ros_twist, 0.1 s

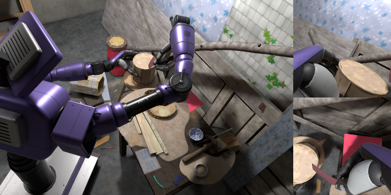R 827 -550 777, -31 66 -68, 9 -69 -71, 0, tips 24 73 218, 37 93 221, 7 88 219, -22 88 213, -48 91 191. L 947 -381 594, 24 -86 -46, -97 -16 -20, 150, tips 27 8 218, 37 -172 219, 7 -165 220, -22 -165 212, -48 -167 187. Camera -388 -710 1925, 61 10 -78, 26 -96 8

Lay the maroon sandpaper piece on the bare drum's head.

right_twist: {linear: {x: 0.154, y: 0.160, z: -0.017}, angular: {x: 0.01, y: 0.01, z: -0.72}}
right_gripper: {position: 0.000}
right_thumb: {thumb_x: 0.000, thumb_y: 0.000, thumb_z: 0.000}
right_index: {index_x: 0.000, index_y: 0.000, index_z: 0.000}
right_middle: {middle_x: 0.000, middle_y: 0.000, middle_z: 0.000}
right_ring: {ring_x: 0.000, ring_y: 0.000, ring_z: 0.000}
right_little: {little_x: 0.000, little_y: 0.000, little_z: 0.000}
left_twist: {linear: {x: 0.000, y: 0.000, z: 0.000}, angular: {x: 0.00, y: 0.00, z: 0.00}}
left_gripper: {position: 0.136}
left_thumb: {thumb_x: 0.000, thumb_y: 0.000, thumb_z: 0.000}
left_index: {index_x: 0.000, index_y: 0.000, index_z: 0.000}
left_middle: {middle_x: 0.000, middle_y: 0.000, middle_z: 0.000}
left_ring: {ring_x: 0.000, ring_y: 0.000, ring_z: 0.000}
left_little: {little_x: 0.000, little_y: 0.000, little_z: 0.000}
